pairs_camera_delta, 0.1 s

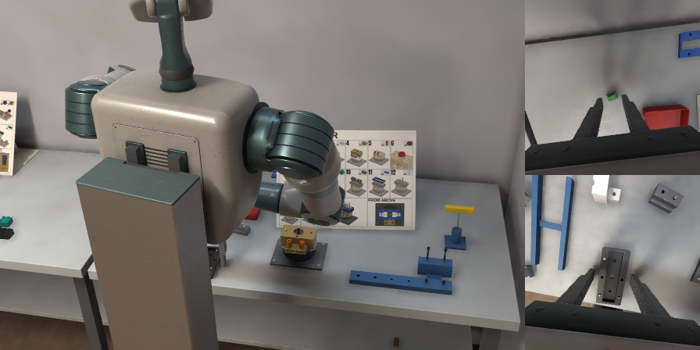R -157 244 1831, 5 85 52, 99 4 -15, 80. L -155 -11 2173, 5 85 52, 98 6 -19, 42. Base. Camera 2019, -4 -85 -52

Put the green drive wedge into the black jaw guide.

R: position x=-1 y=+0 z=+0 rotation rx=+0.1 ry=-0.1 rz=+0.1 grip=-36 | L: position x=+0 y=+0 z=+0 | base forward=+0 left=+0 turn_left=+0.0
